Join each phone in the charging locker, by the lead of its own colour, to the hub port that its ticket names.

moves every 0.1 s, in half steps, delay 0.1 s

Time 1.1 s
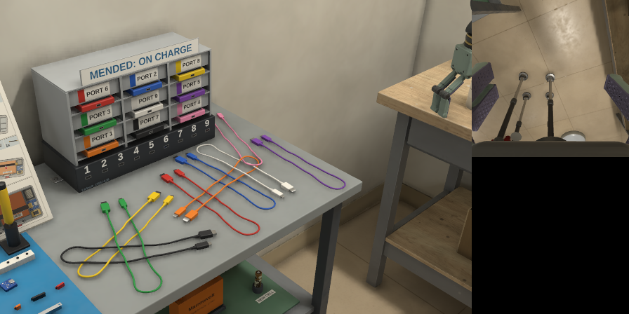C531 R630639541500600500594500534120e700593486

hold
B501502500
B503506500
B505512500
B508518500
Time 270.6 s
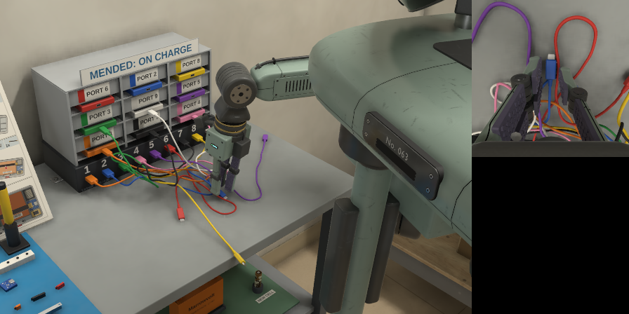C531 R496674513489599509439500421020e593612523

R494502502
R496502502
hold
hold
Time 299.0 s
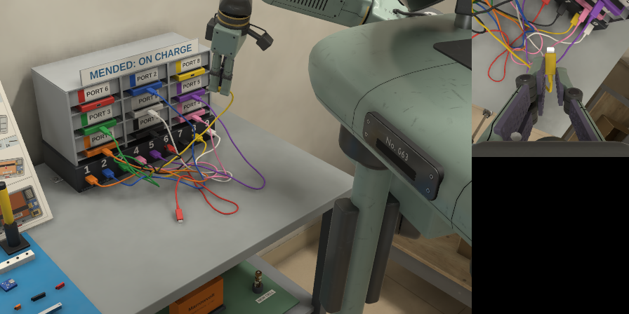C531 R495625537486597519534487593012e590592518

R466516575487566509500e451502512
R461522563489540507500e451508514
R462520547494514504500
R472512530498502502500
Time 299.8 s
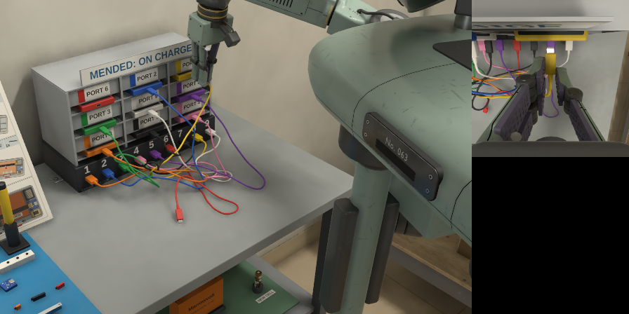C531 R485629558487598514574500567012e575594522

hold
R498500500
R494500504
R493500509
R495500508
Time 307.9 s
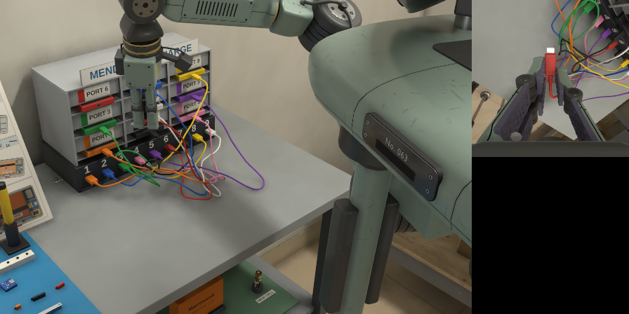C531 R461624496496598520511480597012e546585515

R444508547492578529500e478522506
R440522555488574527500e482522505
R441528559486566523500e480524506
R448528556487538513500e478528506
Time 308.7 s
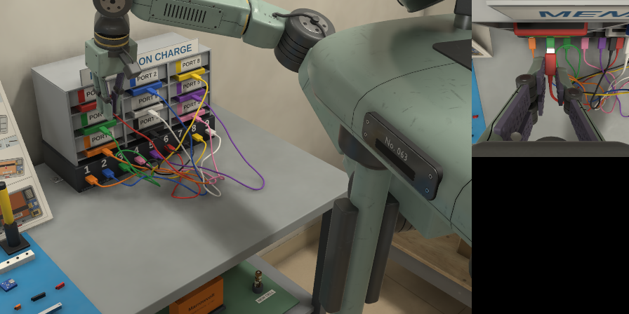C531 R440630515486598515574500567012e535593516

R498500502
hold
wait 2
R498500502498498500500
R496502504498496500500
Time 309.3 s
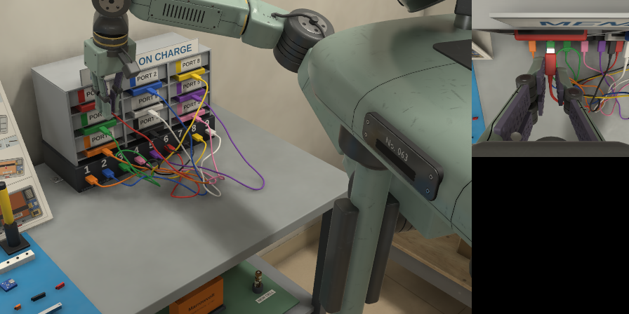C531 R440630515486598515574500568012e535593516

R495502506500496500500
R495500506
R493500507
R493500509
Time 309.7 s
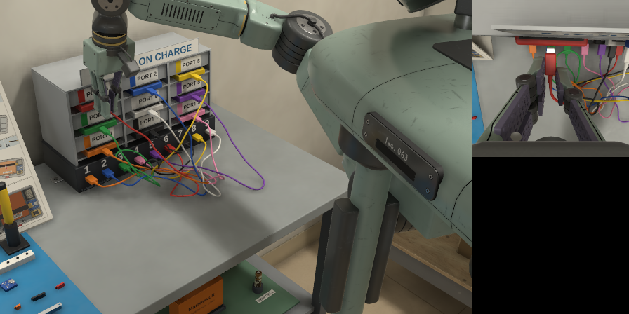C531 R439630517486598515572500570012e534594516

R493500511
R489502513
R487502515
R487502515
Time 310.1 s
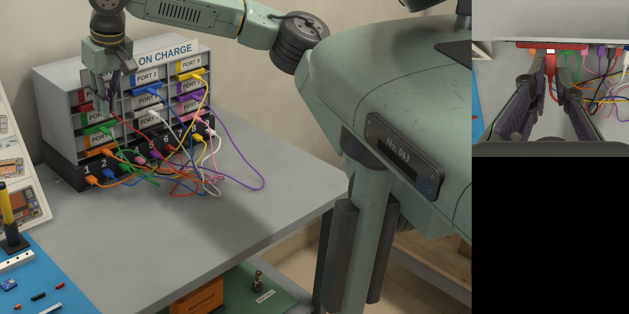C531 R438630517487598514572500570012e532595515

R487502515
hold
hold
R494500504
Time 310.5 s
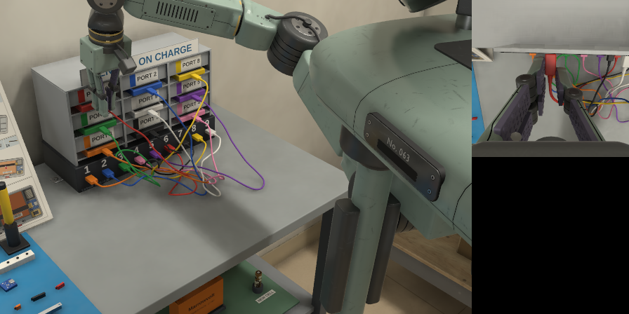C531 R437630518487598513572500570012e532595515

R500500500502500504510
R500498500502500504508
hold
hold
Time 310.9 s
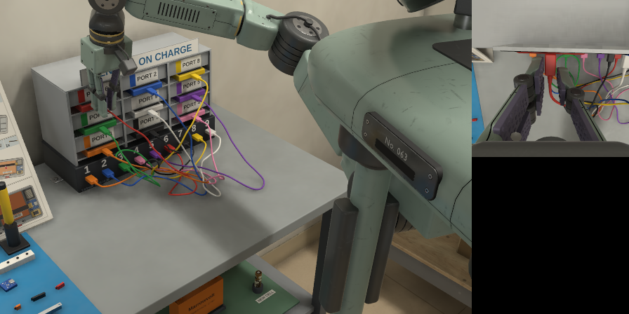C531 R437630518486598514572500569019e532595515

R502498498500500500500
R504490496
R509476489500500500540
R526462472500500500540e520474496
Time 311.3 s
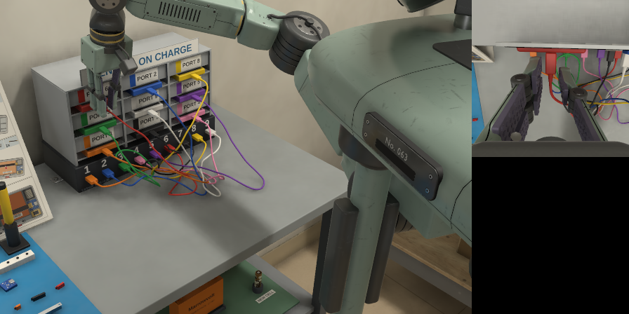C531 R437629518486598515572500569020e533594515

R547456456500500498540e534466497
R568460452498500496540e550472504
R587468457494500496540e563482511
R600474470494502495540e575488514
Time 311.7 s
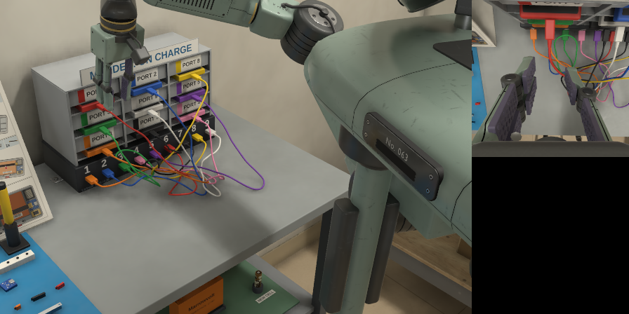C531 R447620510486598514572500570039e540588515

R603480482493502493540e575494514
R605482485491502491540e579496512
R605482485491502491540
R607482487491502493540
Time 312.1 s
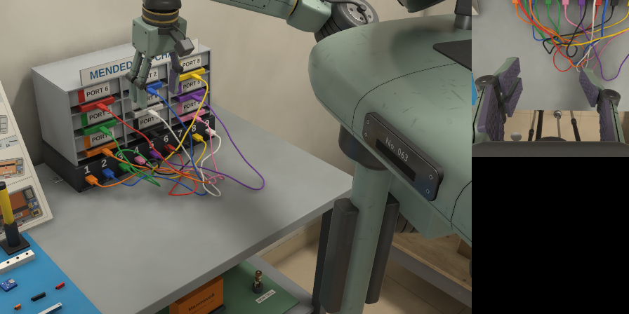C531 R468615504490599510573500569075e557586518

R599482488493502493536
R583486489494500495500
R563490491496500496500e550500496
R542494497
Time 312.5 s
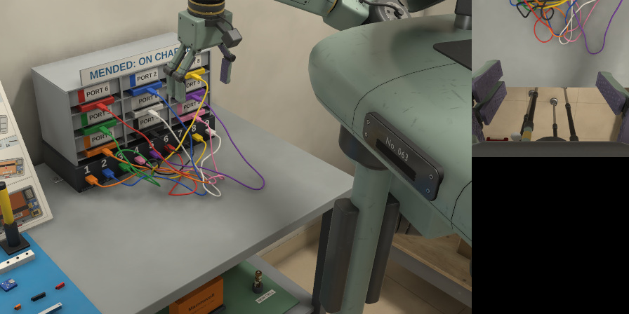C531 R489612502494600506573501568110e573588519

R524496498
R510498499
hold
hold
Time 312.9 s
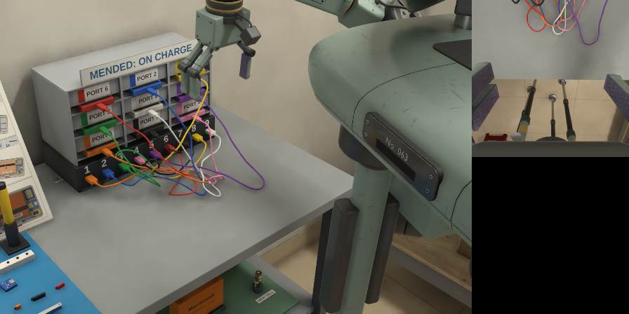C531 R495611501494600505573501568120e578588518

hold
hold
hold
hold
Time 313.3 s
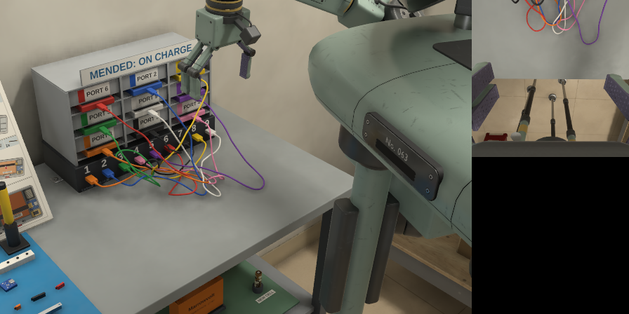C531 R495611501495600505573500568120e578588518

hold
hold
hold
hold
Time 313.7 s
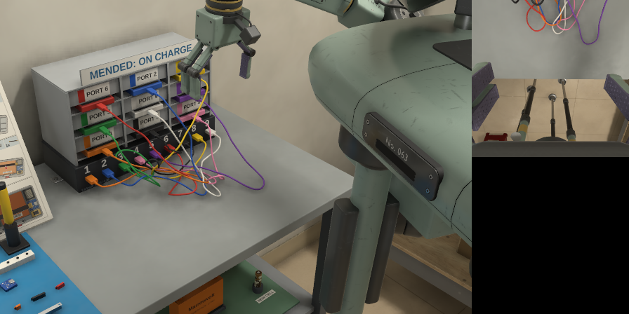C531 R495611501495600505573500568120e578588518

done
